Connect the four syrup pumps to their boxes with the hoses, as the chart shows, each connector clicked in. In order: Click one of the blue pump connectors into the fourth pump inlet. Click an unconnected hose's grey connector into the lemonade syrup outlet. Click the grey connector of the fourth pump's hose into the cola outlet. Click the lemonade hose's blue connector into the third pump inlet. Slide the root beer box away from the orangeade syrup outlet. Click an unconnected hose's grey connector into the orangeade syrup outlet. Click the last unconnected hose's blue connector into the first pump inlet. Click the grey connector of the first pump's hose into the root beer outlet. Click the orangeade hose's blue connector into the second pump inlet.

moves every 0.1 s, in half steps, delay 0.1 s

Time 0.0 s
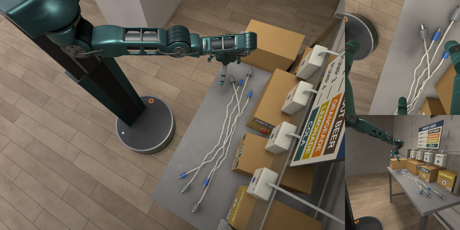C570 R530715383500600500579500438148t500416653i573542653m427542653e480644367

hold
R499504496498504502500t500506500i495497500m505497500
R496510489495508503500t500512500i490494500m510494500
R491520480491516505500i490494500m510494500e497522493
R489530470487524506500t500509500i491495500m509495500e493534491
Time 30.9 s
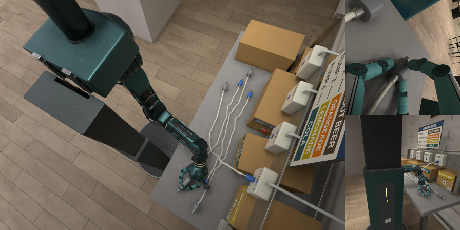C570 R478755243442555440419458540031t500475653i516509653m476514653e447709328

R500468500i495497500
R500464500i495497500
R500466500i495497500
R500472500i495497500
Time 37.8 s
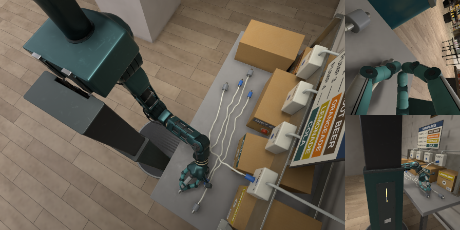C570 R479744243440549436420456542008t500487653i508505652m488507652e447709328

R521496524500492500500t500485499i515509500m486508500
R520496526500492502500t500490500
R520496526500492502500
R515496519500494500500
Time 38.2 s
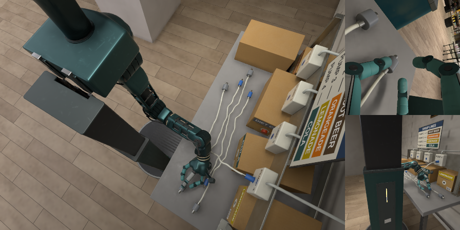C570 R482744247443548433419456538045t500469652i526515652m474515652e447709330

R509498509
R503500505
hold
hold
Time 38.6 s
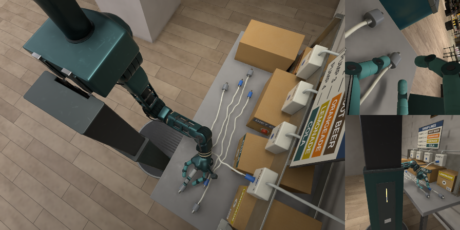C570 R485743250445548432418456536049t500467652i528516652m472516652e446709331

hold
R495506493
R490514486
R483524479
R478534472
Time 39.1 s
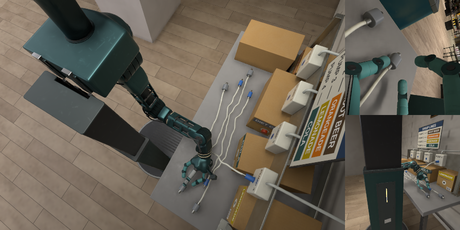C570 R484745249445548432418456536049t500467652i528516652m472516652e446709330

R478538472
R481534477500502500500t500503500i498499500m502499500
R488528486t500505500i496498500m504498500
R493520491
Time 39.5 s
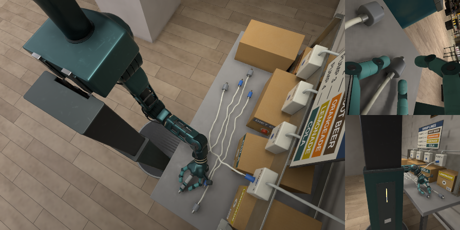C570 R479752243444548432418456536049t500467652i528516652m472516652e446709330

R497512495t500505500i496498500m504498500
Rt500505500i496498500m504498500
R500502500t500505500i496498500m504498500
R500502502t500505500i496498500m504498500
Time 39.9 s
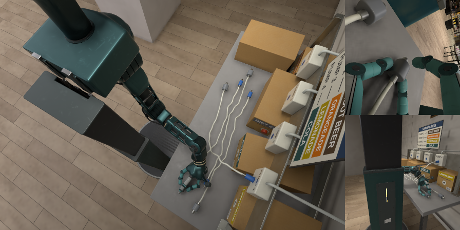C570 R479755242444548433418456537038t500474652i524514652m476514652e446709329

Rt500499500i496498500m499500500
R500502500t500499500i496498500
Ri496498501
R500500500i496498500
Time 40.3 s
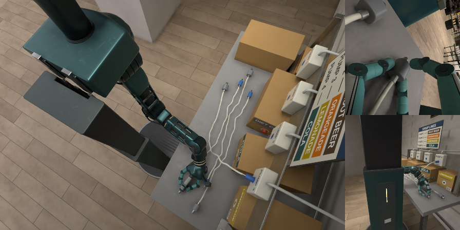C570 R479755242444548433418456536033t500475653i519511652m477513653e446709329

R500496500i496498500
R500490500i495497500
R500482500i495497500
R500476500i495497500
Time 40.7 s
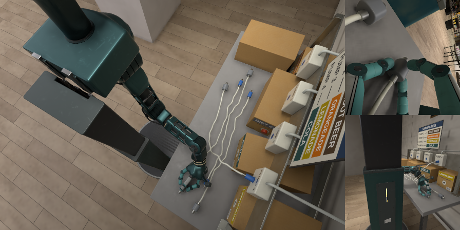C570 R479754242444548433418456536031t500475653i515509653m476514653e446709329

R500468500i495497500
R500462500i495497500
R500464500i495497500
R500472500i495497500
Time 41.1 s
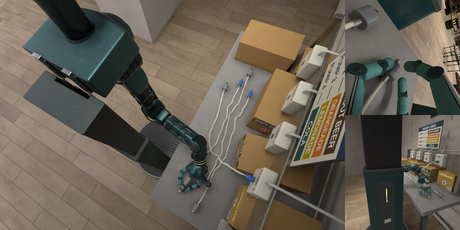C570 R479748242444548433418456536026t500475653i509505653m476514653e445709330

R500486500t500507498i492495495m509495497
R500496500500500500500t500521491i477487482m525486487
Rt500504500i499499500m503498500
Rt500501502m499500503
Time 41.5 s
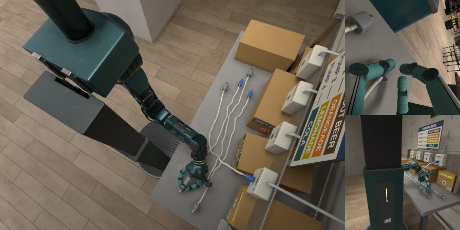C570 R479744242444548433418456536009t500482650i499500648m484509650e445709330

Rm497502505
Rt500502501
Rt500504500m504498500
Rt500505500m505497499
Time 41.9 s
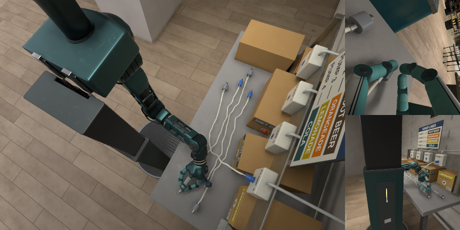C570 R479744242444548433418456536010t500483652i503502652m484509653e445709330

Rt500505500m505497499
Rt500505500m504498500
Rt500501500i505503500m501499500
R501498504t500494500i512507500m496502500
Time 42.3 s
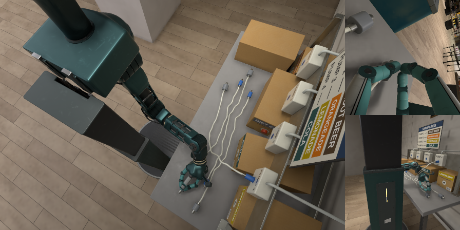C570 R479744242444548433418456536003t500488653i504502653m489507652e445709330

R505498509t500488500i516509500m491505500
R514498516500498500500t500483500i518510500m486508500
R521496524t500484500i516509500m485509500
R522496528
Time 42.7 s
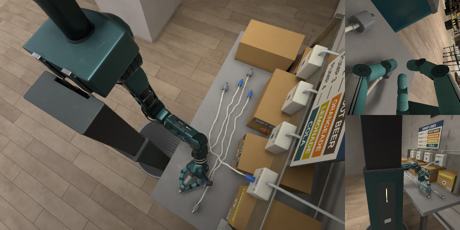C570 R480744244445548432418456536026t500478653i518510652m482510652e445709330

R520496527500498500500
R517498521
R510498514
hold
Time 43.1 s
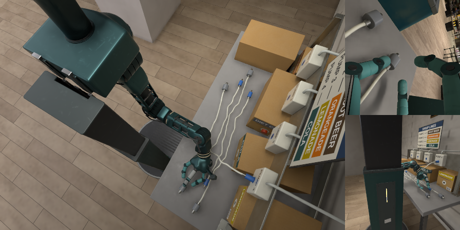C570 R484743249446548431417456535049t500467653i528516652m471517652e446709331

R502500500
hold
R500500500
hold
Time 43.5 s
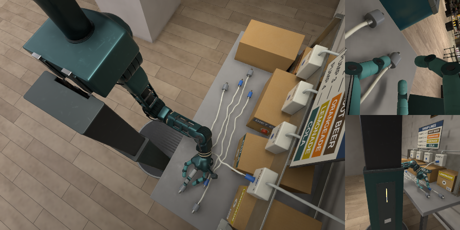C570 R485743250446548431417456535049t500467653i528516652m471517652e446709331

R496504497
R493512491
R487524482
R482534475
R478538472500502500500
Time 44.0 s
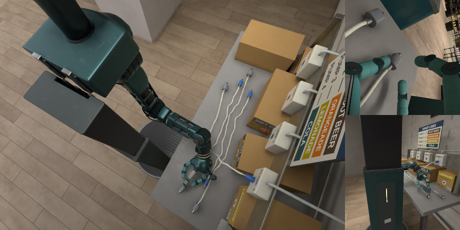C570 R484746248445548431417456535049t500467653i528516652m471517652e446709331

R482536475t500502500i499500500
R487528482t500506500i496498500m504498500
R492522489
R495516495t500506500i496498500
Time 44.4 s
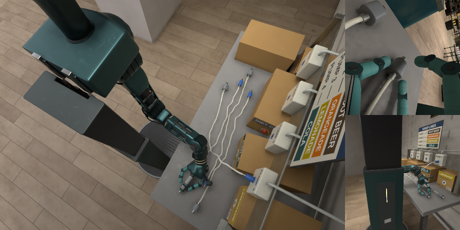C570 R480753243445548432418456536047t500469653i527516652m471516652e446709329

R498508498t500506500i496498500m504498500
R498504500t500505500i496498500m504498500
R500504500t500505500i496498500
Rt500501500i496498500m499500500
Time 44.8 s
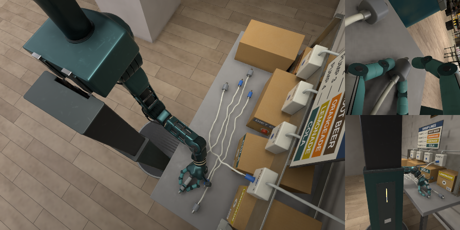C570 R479755242445548432418456536035t500477653i523513652m476514652e446709329

R500502500i496498500
R500502500i496498500
Ri496498500
Ri496498500
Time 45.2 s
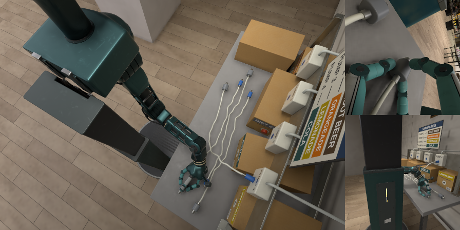C570 R479756242445548432418456536032t500477653i518511652m476514652e446709329

Ri496498500
Ri496498500
Rt500510496i489494494m511494496
Rt500523488i475485482m526485485
Rt500533480i463479467m539478472
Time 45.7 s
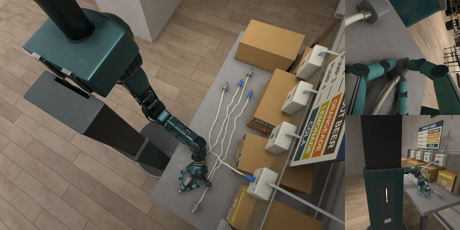C570 R479756242445548432418456536027t500479652i515508652m477513652e446709329

R500500502t500533479i463479466m539477470
R500498502i464480468
R500494502i466481470
R500488500
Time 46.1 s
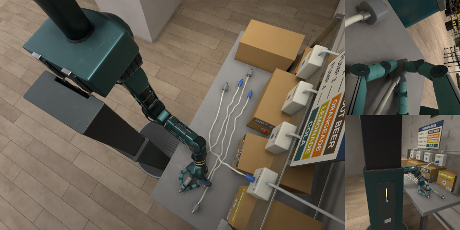C570 R479755242445548432418456536023t500481651i511507650m478513651e446709329

R500478500t500528483i471483476m535479475
R498470500t500523488i477487483m529482482
R500466500m529483482
R500468500m529482482
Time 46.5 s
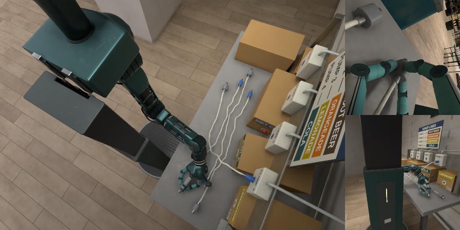C570 R479750242445548432417456536023t500480652i511507650m477513651e445709330

R500472500m529482482
R500480500
hold
Ri477488484m529482482
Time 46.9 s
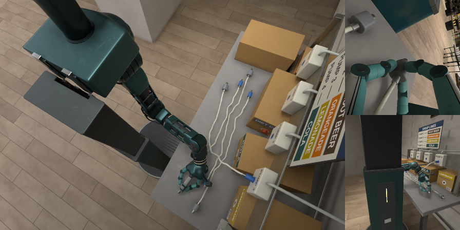C570 R479745242445548432417456536023t500480652i511507650m477513651e445709330

Ri477488484m529482482
Ri477488484m529481482
R502494498500498500500i477488484m529481482
R505484497500494502500i477488484m529481482
R509482491499484508500i477488484m529481481
R518488487498474512500i477488484m529481481
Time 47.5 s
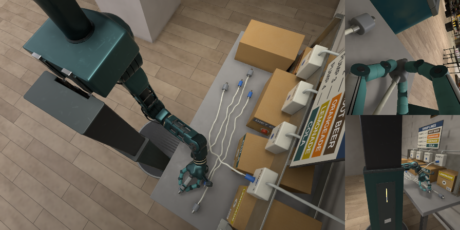C570 R479744242446548431417456534023t500480652i511507650m477513651e445709330

R523492483496468514500t499523487i477488484m529481481
R527494484496466515500t499523487i477488484m529481481
R527496484496464515500t499523487i477488484m528480481
R529496484496464515500t499523487i477489484m528480481
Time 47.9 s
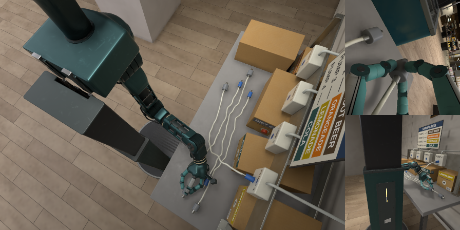C570 R484741238458541419416448517023t500480652i511507650m477513651e444709331

R529494484495464517500t499523487i477489484m528480481
R529494484495464517500t499523487i477489484m528480481
R529496486495464517500t499523488i477489485m528480481
R530498487495466517500t499523488i477489485m528480481
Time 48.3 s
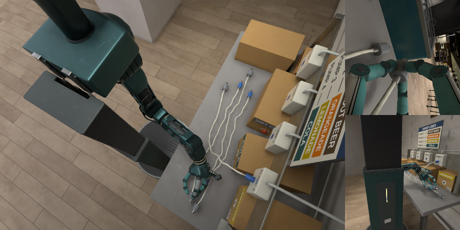C570 R491740234476534409422438498023t500480652i511507650m477513651e443709331

R532498487493466517500t499523488i477489485m529480481
R532498487494464515500t499523488i477489485m529480481
R530500489493464517500t499523487i477489485m529479480
R532498489493464517500t499523487i478489485m529479480
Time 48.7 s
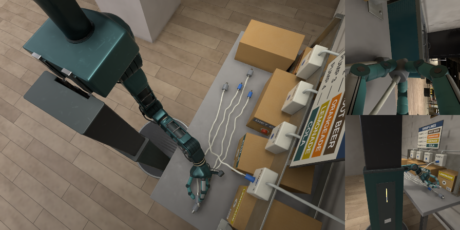C570 R498740231495529404432429482023t500480652i511507650m477513651e443709331

R532498491493466517500t499523487i478489485m529479480
R532500493493466517500t499523487i478489485m529479480
R532502493491464517500t499524487i478490485m529479480
R533500495492464515500t499524487i478490486m529479480
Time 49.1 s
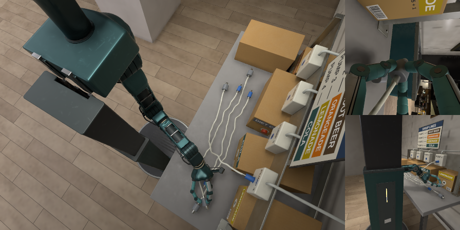C570 R505739229516525404448420470023t500480652i511507650m477513651e444709329

R533498495492464515500t499524487i478490486m529479480
R533498497492464515500t499524487i478490486m529479480
R530500501492464515500t499524487i478490486m529479479
R527504506492464515500t499524487i478490486m529479479
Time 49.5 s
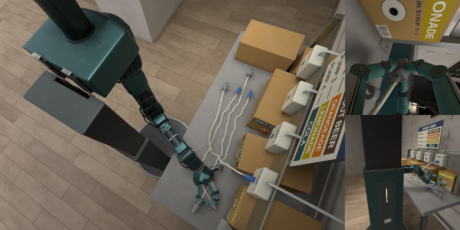C570 R513739228538522410466413464023t500480652i512507650m477513651e445709326

R521506509493464517500t499524487i479490486m529478479
R516508515493464517500t499524487i479490486m529478479
R513512522492464515500t499524487i479490487m529478479
R510516528492464515500t499524487i479490487m529478479
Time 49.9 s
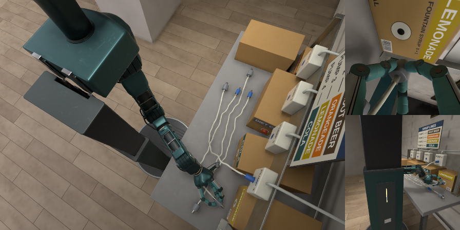C570 R518741231558523422486408463023t500480652i512507650m478513651e446709324

R517518521494470513500t499524487i479491487m529478479
R529518511496476510500t499524487i479491487m529478479
R534512501497484506500t499524487i479491487m529478479
R529506495t499524487i479491487m529478479
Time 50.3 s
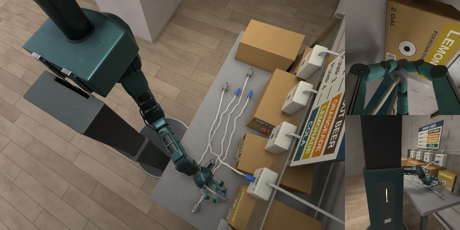C570 R523744235572525435502406466023t500480652i512507651m478513651e446708322

R517504493t499524487i479491488m530478479
Rt499524487i480491488m530478479
Rt499524487i480491488m530478479
Rt499524487i480491487m530477478
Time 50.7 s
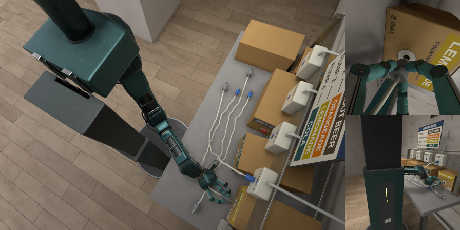C570 R527745234573526437504406467023t500480652i512507651m478513651e449707319

Rt499524487i480491488m530477478
R502500498t499524487i480491488m530477478
R507500495502498502500t499524487i480491488m530477478
R509500493t499524487i480491488m530477478
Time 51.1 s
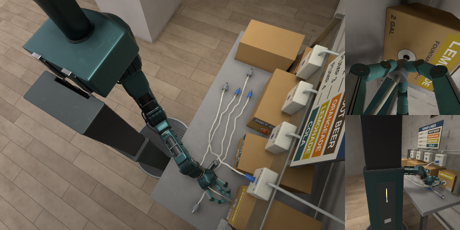C570 R527745234573526437504406466023t500480652i512507651m478513651e449707319

R509500493t499524487i480492488m530477478
R509500495t499524487i480492488m530477478
R511500496t499524487i480492489m530477478
R511500496t499524487i480492489m530477478
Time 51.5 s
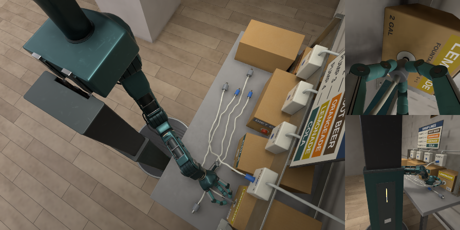C570 R529746233573527438505406466023t500480652i512507651m478513651e451707317

R509498495t499524487i481492489m530477478
R509498495t499525486i479491487m531476476
R511500494t499528483i476489484m534474472
R515500492t499531481i472487480m537473468
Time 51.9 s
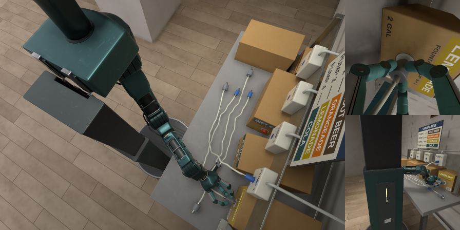C570 R530746232573527438505406466023t500480652i512507651m478513651e452706316

R515500492t499533479i470486478m539472465
R513500492t498533479i471486478m539472465
R516500490t498533478i471486478m537473468
R520500489t498532480i471486479m536474470
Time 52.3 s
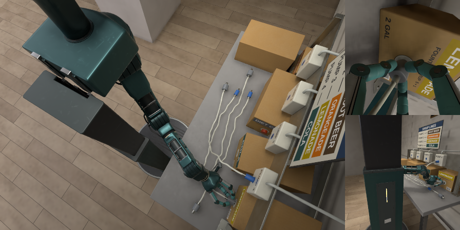C570 R532746232573527438505406466022t500480652i511507650m478513650e453706315

R522500487t498532480i471486479m536473470
R525500486t498532480i471486479m536473470
R522500487i466481469m538478473
R527500486
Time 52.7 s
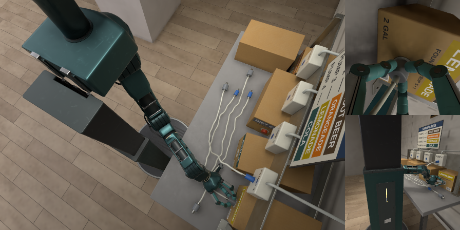C570 R533746231573527438505406466022t500480651i511507650m478513650e454705314

R531500483
R535500481
R538502480
R538502478i469482472
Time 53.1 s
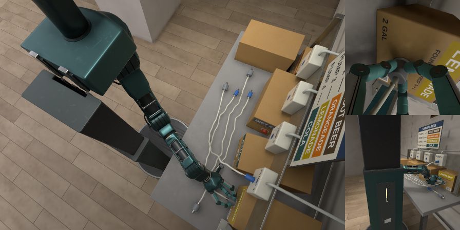C570 R534745231573527438505406466021t500481651i510505649m478513650e455705313

R509508493
R507506493
hold
hold
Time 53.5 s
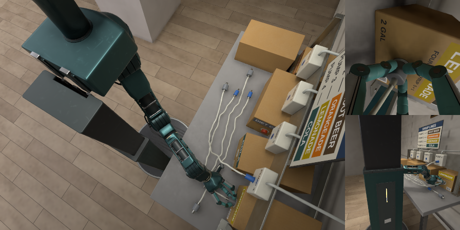C570 R534745231574526438505406466020t500481651i508505647m478513651e454705314

hold
hold
R503504494
R497504495
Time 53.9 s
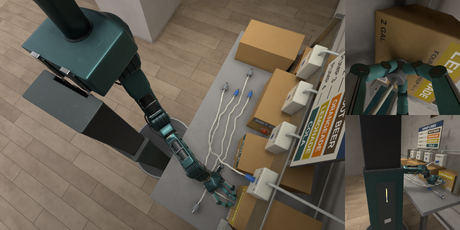C570 R534745231574526438505406466020t500481651i508505648m478513651e454705313

R496504497
hold
hold
R499504496t500517491i483490488m522488489
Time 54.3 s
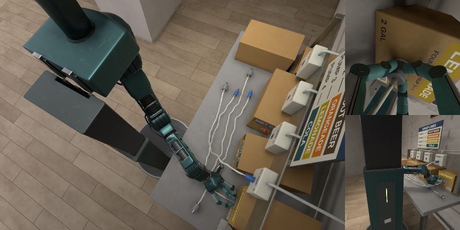C570 R534745231574526438505406466020t500481651i508505648m478513651e454705314

Rt500501500i499500500m501500500
R501504494t500499500i501500500m499500500
Rt500499500i502501500
R501504496t500498500i502501500m499500500
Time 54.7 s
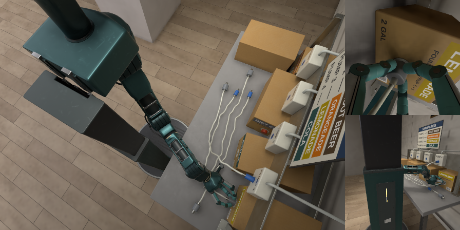C570 R534745231574526438505406466023t500479652i509505648m476514651e454705314

R496502497500500500500t500498500i502501500m499501500
R487492506t500490500i515509503m492505501
R475480514499498504500t500488500i520511503m490506501
R458456522498494510500t500488500i517510503m493504501
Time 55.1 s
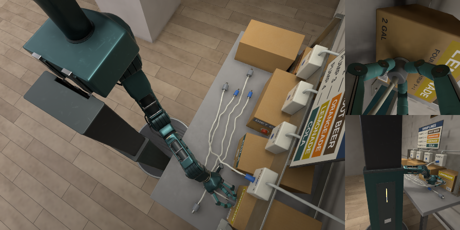C570 R533745231574527438505406466031t500475652i513507649m474515651e453706314

R443436525499490516500t500497500i508505502m499501500
R431430529503492521500
R425436537504494523500m503498500
R425450551509498520500m503498500
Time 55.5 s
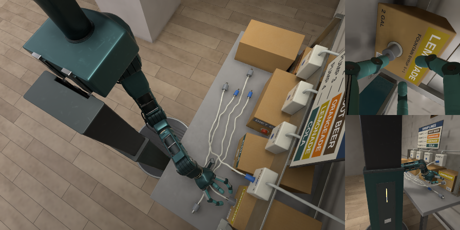C570 R522733237574535442517407466053t500466652i529517652m468519652e448708319

R429466566514502514500
R441492580521506507500
R453514590528510502500
R467530590533514497500i501500500
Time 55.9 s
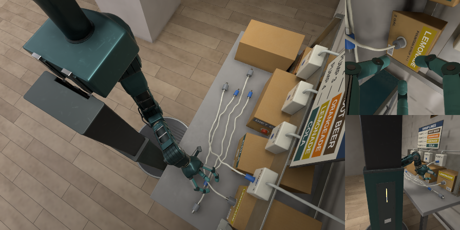C570 R507727250569548446526414457050t500467652i529517652m471517652e443709327

R478538588533514495500
R483538582535514495500
R481534580535514495500
R480528578535512495500
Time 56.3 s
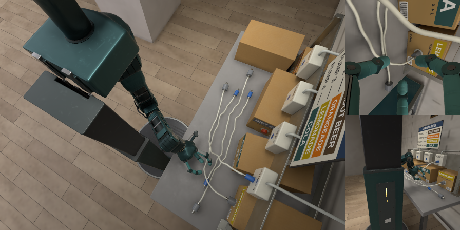C570 R502734269565559452519426435051t500467652i529517652m471517652e436710339

R482522576535512495500
R486516575537510496500
R490514575537508498500
R498512575537508498500
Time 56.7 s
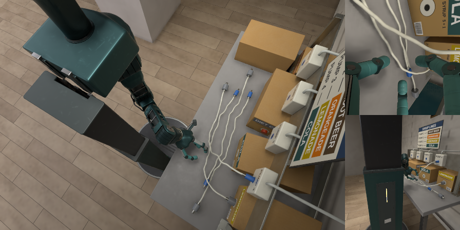C570 R498739286563568462509445417051t500467652i529517652m471517652e431709347

R506510574537508498500
R515508573537508498500
R519510572536506500500
R521512572538506502500
